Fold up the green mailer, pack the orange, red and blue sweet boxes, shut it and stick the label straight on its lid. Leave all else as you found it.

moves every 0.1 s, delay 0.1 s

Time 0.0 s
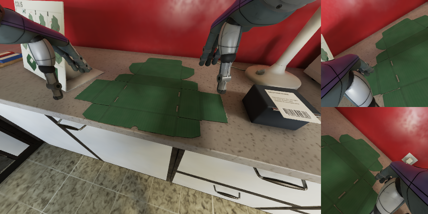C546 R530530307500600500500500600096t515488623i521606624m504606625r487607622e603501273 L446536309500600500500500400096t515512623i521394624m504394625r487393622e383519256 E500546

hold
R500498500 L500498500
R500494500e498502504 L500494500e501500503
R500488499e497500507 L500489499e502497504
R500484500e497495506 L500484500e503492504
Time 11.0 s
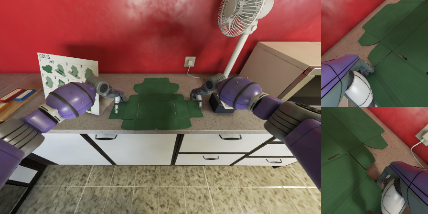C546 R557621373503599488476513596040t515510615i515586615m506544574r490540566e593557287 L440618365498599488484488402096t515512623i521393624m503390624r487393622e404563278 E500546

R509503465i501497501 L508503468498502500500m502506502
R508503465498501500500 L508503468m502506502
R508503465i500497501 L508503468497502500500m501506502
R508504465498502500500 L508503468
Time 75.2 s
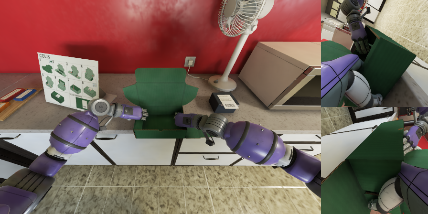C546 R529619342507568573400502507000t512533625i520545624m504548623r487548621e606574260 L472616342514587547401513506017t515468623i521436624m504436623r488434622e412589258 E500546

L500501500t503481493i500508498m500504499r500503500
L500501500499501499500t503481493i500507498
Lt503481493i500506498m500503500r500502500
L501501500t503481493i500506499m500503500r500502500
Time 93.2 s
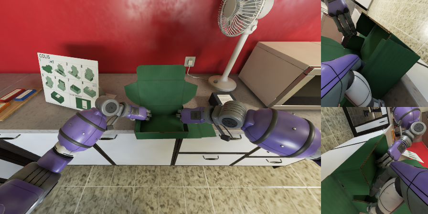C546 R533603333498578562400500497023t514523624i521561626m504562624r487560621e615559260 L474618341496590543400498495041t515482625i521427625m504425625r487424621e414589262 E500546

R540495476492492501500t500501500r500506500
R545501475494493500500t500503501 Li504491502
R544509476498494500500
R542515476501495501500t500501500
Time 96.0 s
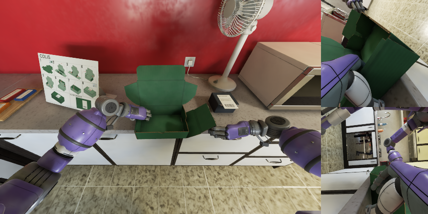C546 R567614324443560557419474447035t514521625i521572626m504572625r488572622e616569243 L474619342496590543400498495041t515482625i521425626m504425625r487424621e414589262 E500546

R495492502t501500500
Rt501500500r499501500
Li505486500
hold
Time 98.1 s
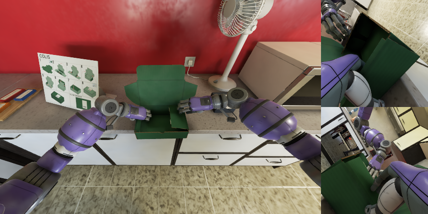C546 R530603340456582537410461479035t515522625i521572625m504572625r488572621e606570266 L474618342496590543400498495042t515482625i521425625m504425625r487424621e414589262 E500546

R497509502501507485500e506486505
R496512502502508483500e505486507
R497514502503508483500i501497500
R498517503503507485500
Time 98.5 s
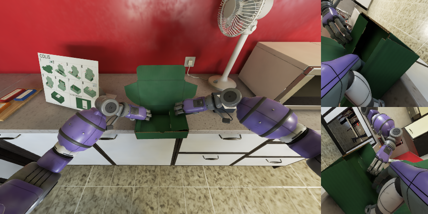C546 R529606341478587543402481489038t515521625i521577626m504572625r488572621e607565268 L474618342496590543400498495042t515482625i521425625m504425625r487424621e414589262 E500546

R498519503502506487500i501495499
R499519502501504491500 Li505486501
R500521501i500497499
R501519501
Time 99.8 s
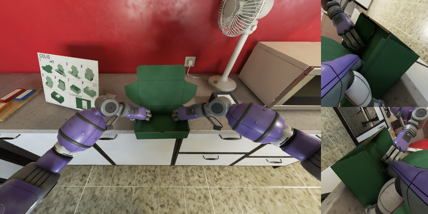C546 R529617341492588547400494494034t515522625i521573625m504569626r488568621e605568269 L474618342496590543400498495042t515482625i521425626m504425625r487424621e414589262 E500546

R505500501500498505500t502526492i499484496m500493497
R504500501500498504500t503528490i499483496m500491497 Li505486500
R503500501500498503500m500495499
R502499501t502523491i500488497m500495499r500497500
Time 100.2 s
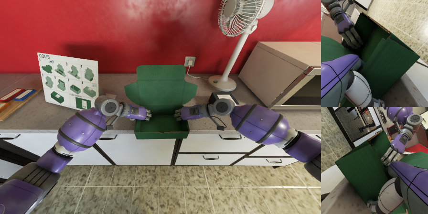C546 R531617341483587546401486490014t516534622i521563624m504563623r488565621e606568266 L474618341496590543400498495041t515482625i521425625m504425625r487424621e414589262 E500546

R501499501500500501500i500487497m500494499r500496500
R501500501t502521492i500486496m500493498r500496500
R501500501t502522491m500493498r500496500 Li504487502
R501500501t502522491i499489496m501493498r500496500
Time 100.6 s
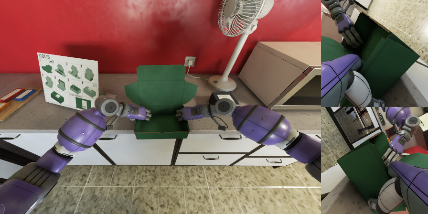C546 R532617342482587546402485489006t516537622i521559623m504559623r488561621e607568266 L474618342496590543400498495042t515482625i521424625m504425625r487424621e414589262 E500546

Rt501520492i499490497
Rt500513495i499494498m500496499r500497499
Rt501516494i499492497m500495498r500496498
Rt500513495i500494498m500496499r500497499
Rt501516493i500492497m500495498
Rt501519492i500491497m500494498r500497499
Rt502522490i499489496m500493497r500496498
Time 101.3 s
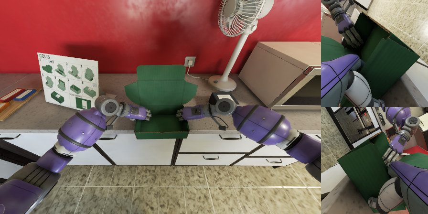C546 R532617342482587546402485489004t515538622i521557624m504558624r487558621e607568266 L474618342496590543400498495042t515482625i521425625m504425625r487424621e414589262 E500546

hold
Rt501523490i499488496m501492497
R501500501
R501499501m501491497
Rt501524490i500487495m500490496
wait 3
L500509500
R501500502 L501505502
R504500507 L504504509
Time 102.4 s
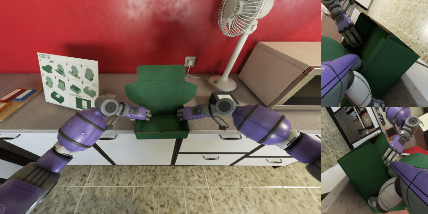C546 R533617342482587546402485489004t515538623i522557624m504557624r487558621e607568266 L474618342496590543400498495042t515482625i522423626m504425625r487424621e414588263 E500546

R507500513 L508505516i502489500
R509500519e494498509 L510506523500501502500i501492500
R510500523500501501500t501525489m501489495 L510506527i500495500
R511500525 L511506529500501502500i499498500
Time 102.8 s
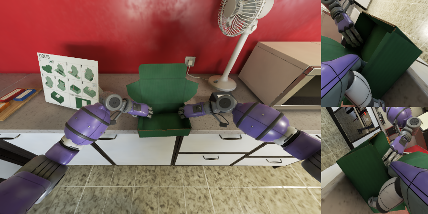C546 R536617348482587546402485489004t515538623i522556624m504557624r487559621e604568269 L477618349496591542400497496046t515482625i524417626m504425625r487424621e420587270 E500546

R511500524500502500500 L511506529i499500500
R509500521 L509506526i499501500
R507501516 L507506521501501501500i499503500
R505500509500501500500 L504509512i499504500
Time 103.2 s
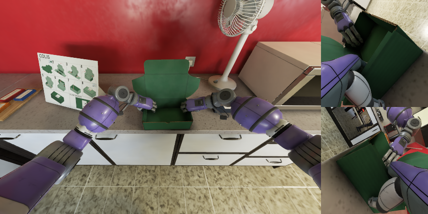C546 R540617357482587546402485491004t515538623i522557624m504557624r487558621e600569274 L481618360496591542400497498045t515482625i522418626m504425625r487424621e428584279 E500546

R502500503 L500511503i499504499
L498511500500499502500i500504500
Li500504500
Rm501488494r501496498 Li501505500
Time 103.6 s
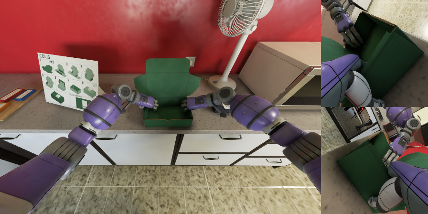C546 R540617359483587546402485491004t515538623i522557624m504557625r487558621e599569275 L483619362498590543400498499044t515482625i520421625m504425625r487424621e428584279 E500546

Li501506500
Rt500522491i499489496m501489494
R501500500502501499500t500519492i499491496r501497499 Li502507500
R501501500505502497500t499517493i499492497m500490494
R500502499508503495500t499515494i499493497r500498499 Li502508500
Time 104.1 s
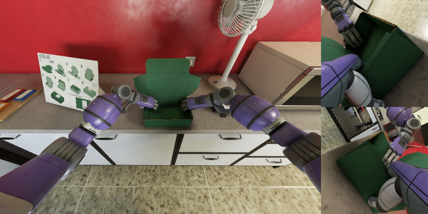C546 R540617359484586548401486492004t515538623i522557624m505557624r488559621e600569274 L483618362498590543400498499043t515482625i520422625m504425625r487424621e428584279 E500546

R500503498511504494500t499514495i499493498m500490495
R500503498512505493500t499513495i499494498 Li502509500
R499504498512504493500m501491495
R500507498512503495500t499512496 Li501510500
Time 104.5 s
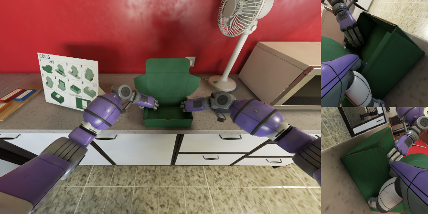C546 R540617359495578562400497496004t515538623i521557625m504557624r488559621e604569270 L483618362498590543400498498043t515482625i521422625m504425625r487424621e428584279 E500546

R500510498511501498500i500495498 Li501510500
R501514498510500499500t498512496r500499500e504505491
R501517498509500499500t501515494i500493497m500496499 Li501510499
R502518498508499499500i499493498 Li501511499
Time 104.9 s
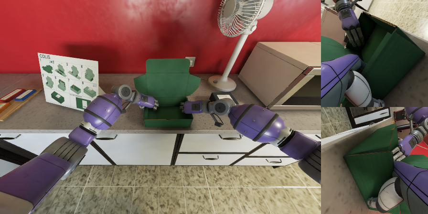C546 R540617359499571570400499499005t516537624i521557624m505557624r488558621e605569268 L483618362498590543400499498043t515482625i521423626m504425625r487424621e429584279 E500546

Rr500499500
Li502511498
R501518498507498499500 Li502512498
hold
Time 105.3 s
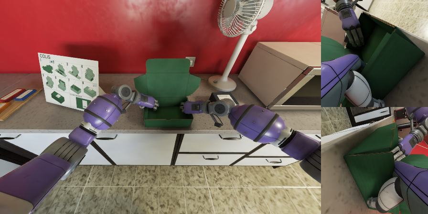C546 R540617360500571570400499500005t517537624i521557625m505557624r488558621e605569268 L483618362498590543400499498043t515482625i520423626m504425625r487424621e429584279 E500546

hold
hold
R502508498504498499500t500511496i500495498m500497499 L497505501500500502500i502511498
R502500499501498499500t500504499i500498500m500499500 L499500500500500500500
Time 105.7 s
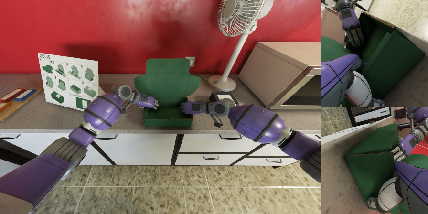C546 R540617359500572569400500500005t516537624i520557625m505557625r488558621e605568269 L483618362498590543400499498041t515482625i521425625m504425625r487424621e428584279 E500546

R500494498501499500500t501499500i500500499m500500499r500501500 L499494496500499500500
R499489495499500501500t501499500i500501500m500501500r500502500 L499486492i501502500
R498484491496501501500t500499500i500502500m500502500r500503500 L498482488500499500500i499493501
R498482491493502501500t500499499i500503500m500503500r500503500 L497483487499498500500i498491502
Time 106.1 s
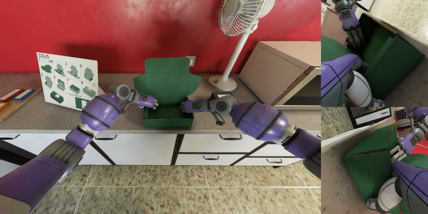C546 R540614357500575567400501499009t516534624i521558625m505558624r488559621e606567268 L483615359498590543400500497037t515482625i523435624m504425625r487424621e426584277 E500546

R498484493492502500500t500495500i500506500m500506500r500506500 L497484488i498492501
R498490494493501500500t499489500i500511500m500511500r500511500 L498487490499499500500
R499495496t499486501i500513501m500513501r500511500 L499493494
Ri500510501r500509500
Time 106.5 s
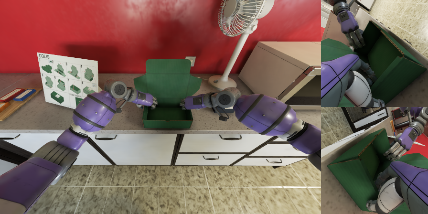C546 R539607354501581558400500502026t516527624i521567625m505568625r487569621e607563269 L482607354498591542400500495041t515481625i521425625m504425625r487424621e423584275 E500546

L500501499
Rm499502500 L500501500
Rt500499500r500501500
hold
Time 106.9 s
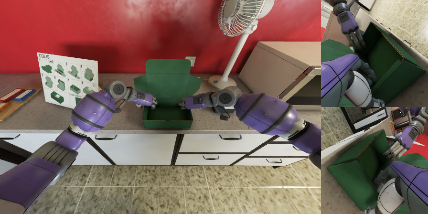C546 R540607354501581558400500502041t515519625i521575626m504575625r487575621e607563269 L482607354498591542400500495041t515481625i521425625m504425625r487424621e422584275 E500546

R499502499
L500502499
R499502499
hold
hold
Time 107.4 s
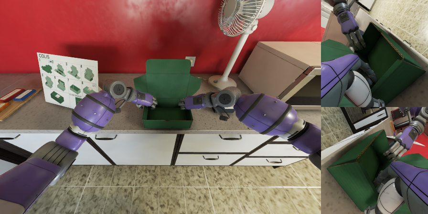C546 R539608353501582558400500502041t515519625i521575626m504575625r487576621e607563269 L482607353498591542400500495041t515481625i521425625m504425625r487424621e422584275 E500546

hold
E508500
E532500
E564500
E596500
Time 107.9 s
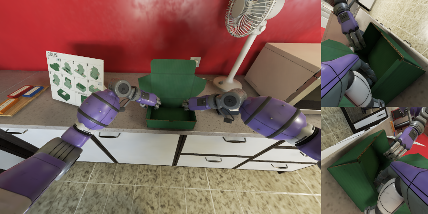C546 R553608348508582557401500513041t515519625i521575626m504575625r487576621e611563257 L496607355502591542400500506041t515481625i521425625m504425625r487424621e428584284 E507546

E615500
E618499
E602499
E571500
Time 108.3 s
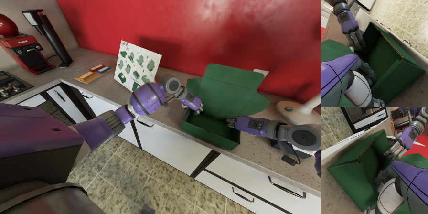C546 R598608316531582549416500554041t515519625i521575626m504575625r487576621e612563208 L548607346520591537412500548041t515481625i521425625m504425625r487424621e457584310 E531546

hold
hold
hold
hold
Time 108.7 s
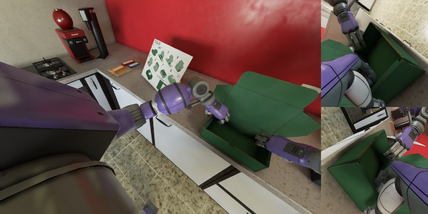C546 R612608297539582542427500568041t515519625i521575626m504575625r487576621e606563189 L569608335526591533422500563041t515481625i521425625m504425625r487424621e472584316 E542546

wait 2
R500500500m500499500r500499500 L499499499
R499496498498501501500t500495500i500504500m500504500r500504500 L495491497500499500500t500506499i500495500m500494500r500494500
R497492496497502503500 L489483495t500511499i500489500m500489500r500489500e493500500
R496488493496502504500 L480476495499497500500t500516500i500485500m500485500r500485500
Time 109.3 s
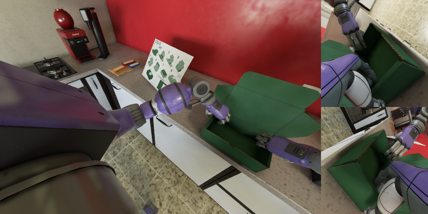C546 R611607296539583540428500569046t515516625i521577626m504577625r487578621e606562188 L568605334526591533422500562048t515485624i521422625m504421625r487421621e471584317 E542546

R495485491495503505500 L472473498498496501500t500513500i500487500m500487500r500488500
R494481489495504506500 L463478508497494502500
R494480487495505507500 L456487517495492503500
R497483484496507506500 L454493521495492503500
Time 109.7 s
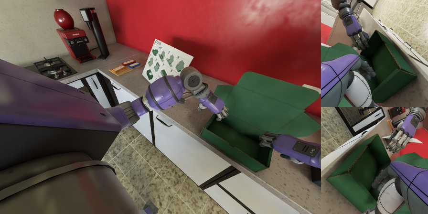C546 R609601292535588534431500572050t515514625i521579626m504579625r487580621e607559187 L556596335523592533418500558077t514499624i521407625m504407625r487407621e463582319 E542546

R500488482497509505500 L453494521496493503500
R503492480498511505500 L452496521496493503500
R504494479499511505500 L452499521497494502500
R505495479500510504500 L452501520499496501500e461492493
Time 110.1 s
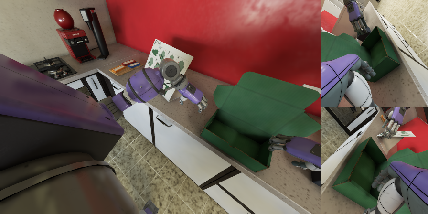C546 R609595283531592525443497582050t515514625i521579626m504579625r487580621e608554178 L533593344516595528412501547078t514500624i521407625m504406625r487407621e442577319 E542546

R505495479500511504500 L450503519500497501500
R505495479500511504500 L451505518500497501500
R505495479500510503500 L452505518500497500500
R505497479499510504500 L452506518500497500500
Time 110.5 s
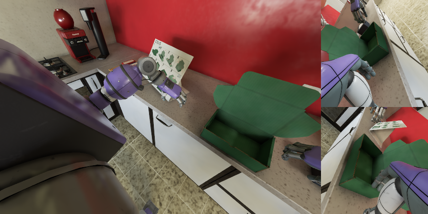C546 R611592274529593521455494589050t515514625i521579626m504579625r487580621e607550170 L514594351514595529410500543078t514500624i521407625m504406625r487407621e429574315 E542546

R506495479500511504500 L450506519500497501500e473494483
R505495479500511504500 L450505519500497501500e479497483
R505495480500511504500 L452505518501497501500e483499484
R505496480500511504500 L452506517501497501500
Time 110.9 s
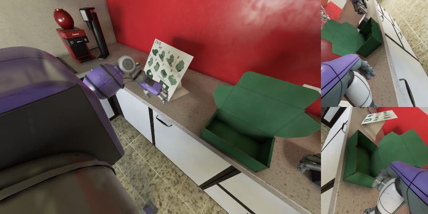C546 R614590264527595515472492596050t515514625i521579626m504579625r487580621e604543159 L490596360513595530408501539078t514500624i521407625m504406625r487407621e415571306 E542546

R505496479500511504500 L450507518
R505494478499511503500 L450506519500498500500
R505495479499510503500 L451506518500497501500
R506495480500510504500 L451506518500497501500
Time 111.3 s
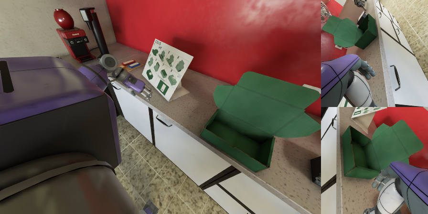C546 R615589256524596511487492599050t515514625i521579626m504579625r487580621e601536153 L471598367513594531407501536078t514500624i521407625m504406625r487407621e411571302 E542546

R505496480500510504500 L451506518501497501500
R504496482500509503500 L453506517501497501500
R504497485500508503500 L456505516500497501500
R503498488500506502500 L465505513
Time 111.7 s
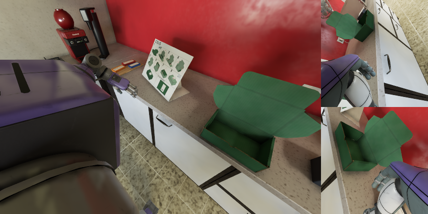C546 R617586247520598508502491600050t515514625i521579626m504579625r487580621e596528147 L449600375512594532405501532078t514500624i521407625m504406625r487407621e409569301 E542546

R503498491500505502500 L474504510500498501500
R501499495 L486502505
hold
hold
